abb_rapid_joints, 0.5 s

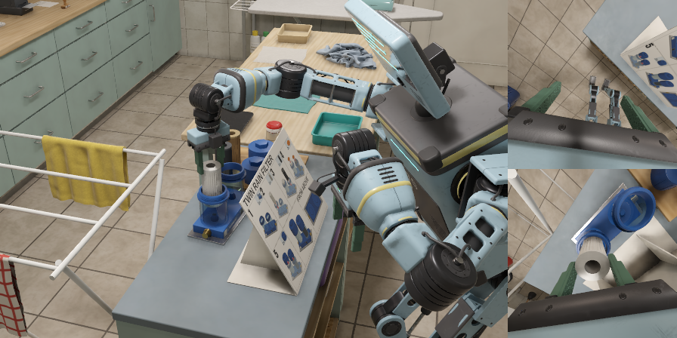R joints 128 32 -94 67 -82 95 -79, 622 -248 1021, 0 0 -100, -91 -41 0, 57. L joints 118 46 -63 123 108 -112 82, 383 199 1081, 0 0 -100, 0 -100 0, 110. Torso joints 409. Base. Camera 802 1201 1876, -18 -84 -51, -98 21 -1
T_ROB_R: MoveAbsJ [127.5,31.8,-94.1,67.2,-81.7,95.3,-78.6], vmax, fine, tool0;
T_ROB_R: g_MoveTo 56.7;
T_ROB_L: MoveAbsJ [118.4,45.9,-63.0,123.5,107.8,-112.5,81.5], vmax, fine, tool0;
T_ROB_L: g_MoveTo 110.0;
Set_torso [408.9];
Set_base [0.0,0.0,0.0];

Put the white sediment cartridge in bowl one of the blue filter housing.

T_ROB_R: MoveAbsJ [122.6,32.6,-96.5,69.2,-84.0,89.2,-77.8], vmax, fine, tool0;
T_ROB_R: g_MoveTo 43.3;
T_ROB_L: MoveAbsJ [117.9,46.0,-63.3,123.5,107.3,-112.1,81.3], vmax, fine, tool0;
Set_torso [411.9];
Set_base [0.0,-0.1,0.0];
